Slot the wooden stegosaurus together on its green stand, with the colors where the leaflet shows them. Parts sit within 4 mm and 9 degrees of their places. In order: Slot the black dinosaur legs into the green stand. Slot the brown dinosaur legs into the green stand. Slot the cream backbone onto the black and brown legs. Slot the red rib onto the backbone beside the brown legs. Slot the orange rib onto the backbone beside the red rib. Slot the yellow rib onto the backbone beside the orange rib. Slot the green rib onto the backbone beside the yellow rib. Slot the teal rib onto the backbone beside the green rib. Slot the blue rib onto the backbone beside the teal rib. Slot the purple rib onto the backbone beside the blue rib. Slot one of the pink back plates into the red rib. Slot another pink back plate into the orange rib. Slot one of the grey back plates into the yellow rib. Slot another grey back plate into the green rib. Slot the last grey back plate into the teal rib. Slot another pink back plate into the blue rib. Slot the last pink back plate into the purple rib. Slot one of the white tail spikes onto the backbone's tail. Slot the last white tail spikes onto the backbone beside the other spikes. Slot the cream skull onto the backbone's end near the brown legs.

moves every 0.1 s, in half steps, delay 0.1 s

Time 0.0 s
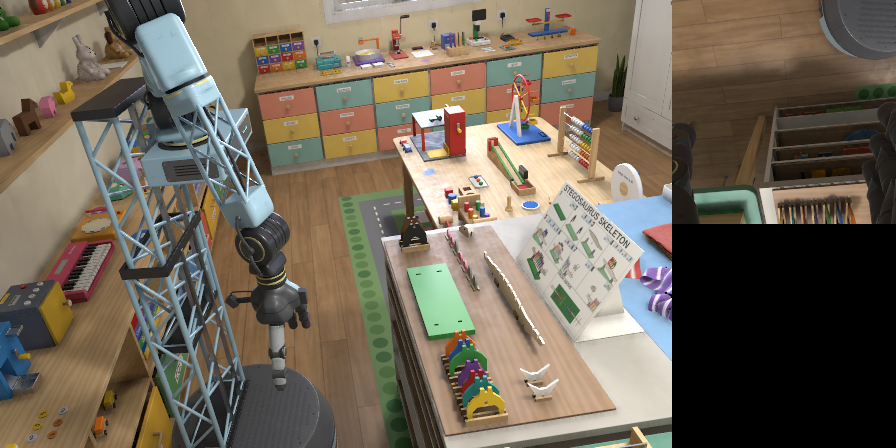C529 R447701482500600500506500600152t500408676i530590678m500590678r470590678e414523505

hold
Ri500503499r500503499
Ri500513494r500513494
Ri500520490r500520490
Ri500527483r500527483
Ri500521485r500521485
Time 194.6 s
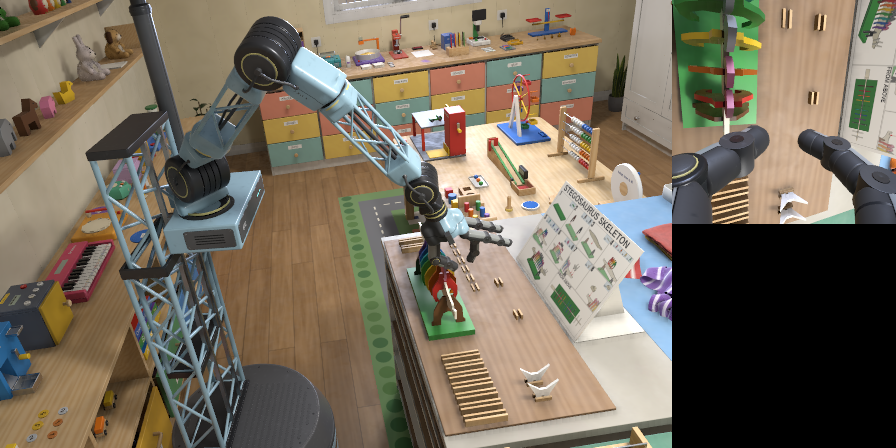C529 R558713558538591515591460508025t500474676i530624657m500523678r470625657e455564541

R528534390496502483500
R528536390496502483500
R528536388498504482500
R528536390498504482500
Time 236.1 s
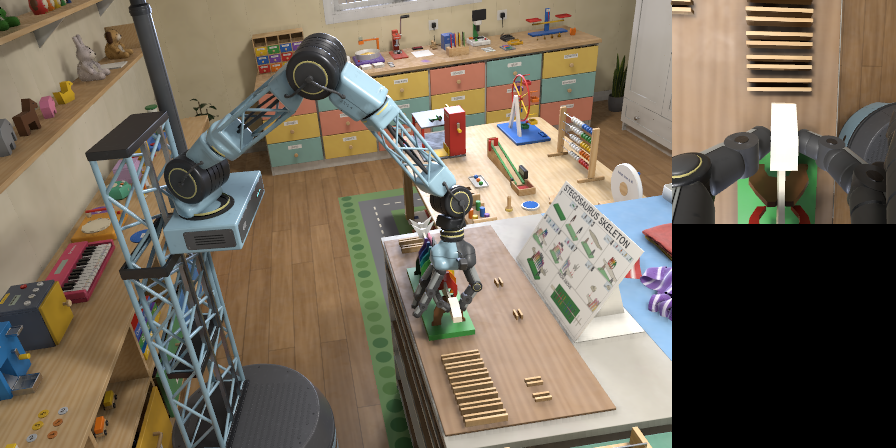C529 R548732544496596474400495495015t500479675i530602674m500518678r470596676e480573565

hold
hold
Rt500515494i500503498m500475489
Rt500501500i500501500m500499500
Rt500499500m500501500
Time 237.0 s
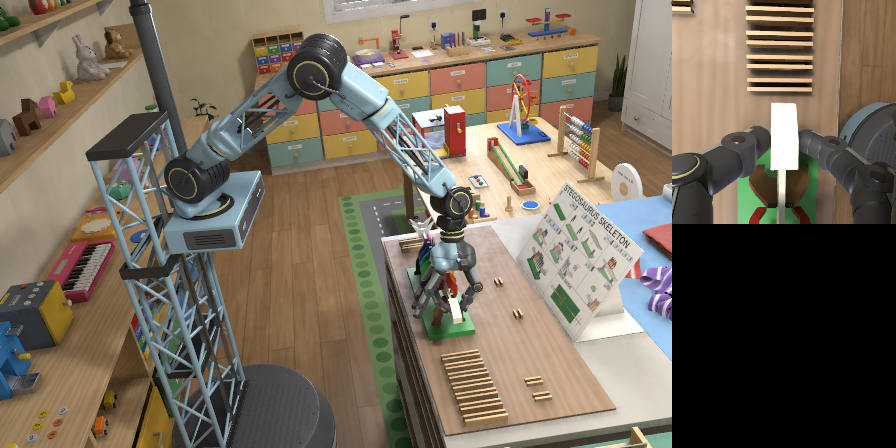C529 R548732544496596474400495495021t500476675i530601674m500521678r470596676e480574565

Rt500496500
Ri500505497r500505497
Rt500499501i500511493r500513492
R500490500t500496501i500513490m500504500r500518489
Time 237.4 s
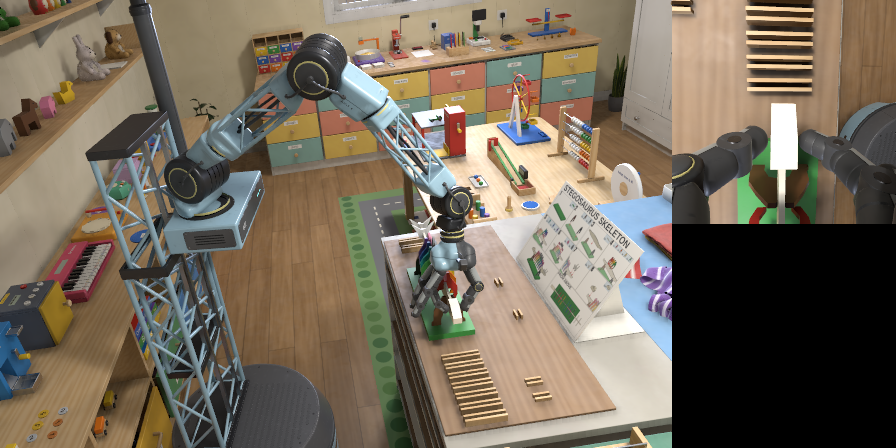C529 R548732544496596474400495495028t500473675i530609670m500524678r470604671e480573565

R500470500i500511491m500504500r500517488
R500446500i500510492r500511491
R498430500i500507494m500502500
R498420500i500505496r500506494
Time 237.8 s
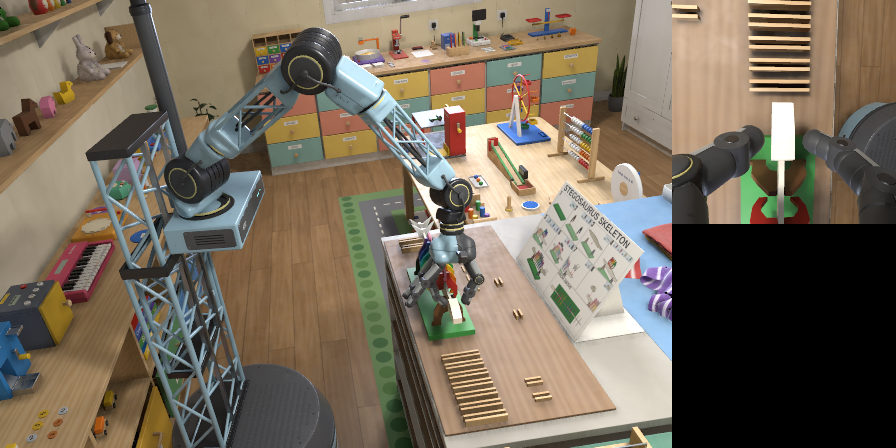C529 R548723544496596474400495495035t500470676i530624658m500528678r470618663e475568565

R500412500
R500414500i500504497r500507494
R500428500i500502498
R500448500r500504497
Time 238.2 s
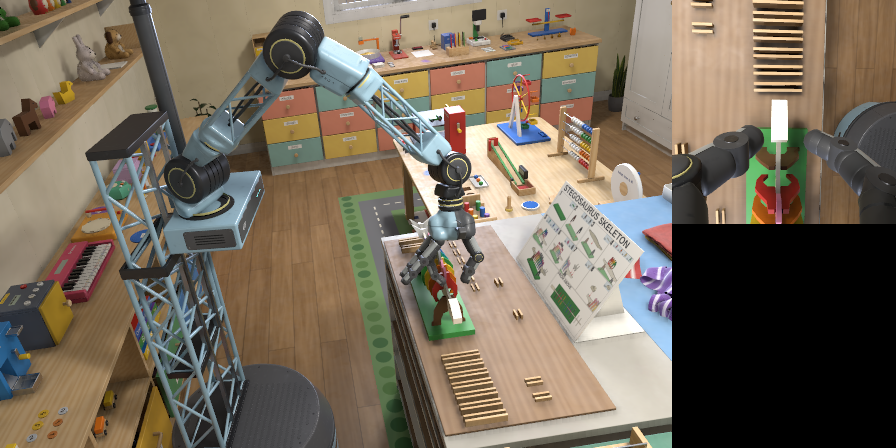C529 R548707544497596474400495495036t500470676i530624658m500529678r470622660e467559566

R502464500r500503497
R500478500i500502498
hold
hold
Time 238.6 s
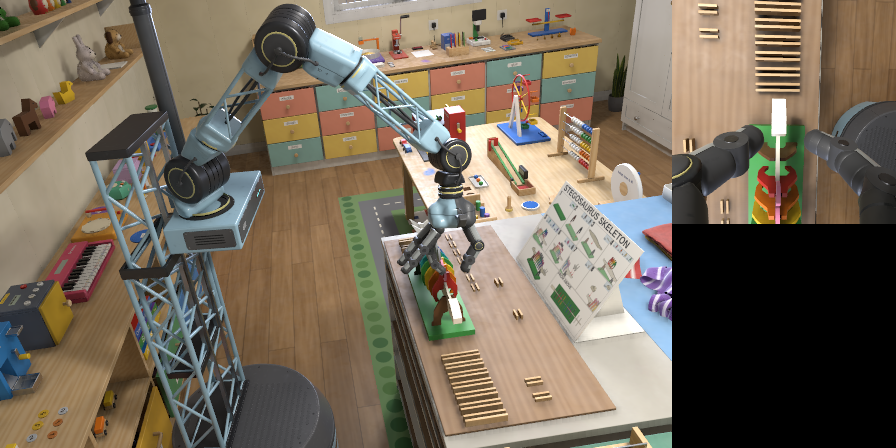C529 R548701544496596474400495495036t500470676i530623659m500529678r470625657e464556566

hold
hold
hold
hold
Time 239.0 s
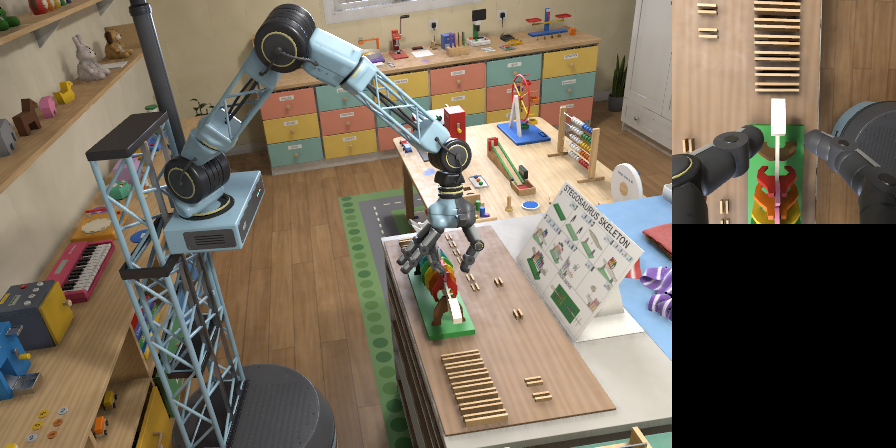C529 R548702544496596474400495495036t500470676i530623659m500529678r470625657e465556566

hold
hold
hold
hold
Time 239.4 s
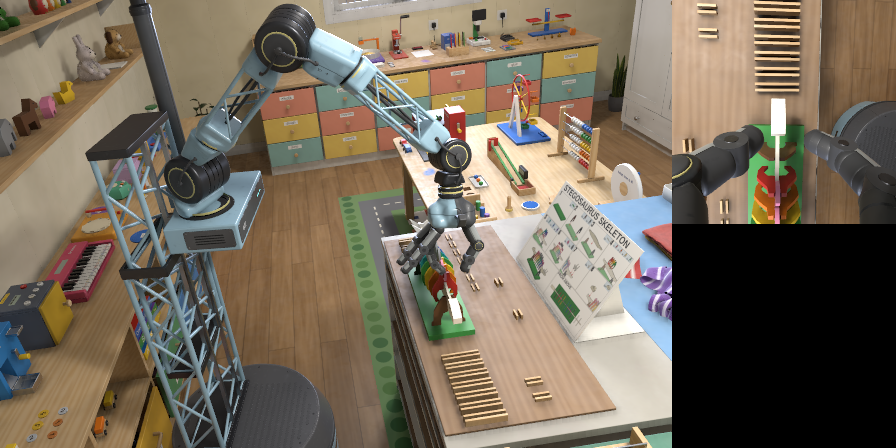C529 R548702544496596474400495495036t500470676i530623659m500529678r470625657e465556566

done
